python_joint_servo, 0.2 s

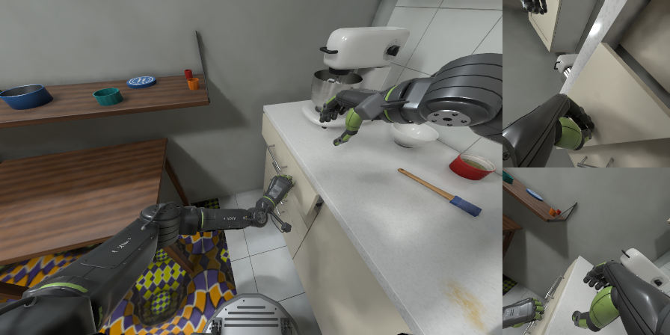R joints 114 67 -88 128 69 -65 54, 466 -201 1108, 33 9 -94, 91 24 34, 56, tips 15 11 124, 21 82 125, 4 82 125, -13 83 122, -28 85 109. L joints 55 5 -101 69 -64 -43 131, 551 -168 781, 64 -52 -57, -44 35 -82, 0, tips 14 -40 123, 22 -49 124, 4 -51 125, -12 -51 122, -28 -53 110. Torso joints 366. Base. Head 0 45. Camera 103 -1 1337, 71 0 -71, 0 -100 0
right.servo_j([1.996, 1.174, -1.533, 2.236, 1.212, -1.140, 0.936])
right.gripper.move(0.056)
right.move_thumb(0.015, 0.011, 0.124)
right.move_index(0.021, 0.082, 0.125)
right.move_middle(0.004, 0.082, 0.125)
right.move_ring(-0.013, 0.083, 0.122)
right.move_little(-0.028, 0.085, 0.109)
left.servo_j([0.953, 0.095, -1.770, 1.196, -1.120, -0.745, 2.291])
left.gripper.move(0.000)
left.move_thumb(0.014, -0.040, 0.123)
left.move_index(0.022, -0.049, 0.124)
left.move_middle(0.004, -0.051, 0.125)
left.move_ring(-0.012, -0.051, 0.122)
left.move_little(-0.028, -0.053, 0.110)
torso.move(0.366)
base.move(0.000, 0.000, 0.000)
head.move(0.001, 0.786)

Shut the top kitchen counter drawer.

right.servo_j([1.995, 1.175, -1.534, 2.236, 1.213, -1.138, 0.934])
right.move_index(0.021, 0.083, 0.125)
left.servo_j([0.952, 0.069, -1.766, 1.163, -1.124, -0.736, 2.298])
left.move_thumb(0.014, -0.043, 0.122)
left.move_index(0.022, -0.050, 0.125)
left.move_middle(0.004, -0.050, 0.124)
left.move_ring(-0.012, -0.052, 0.122)
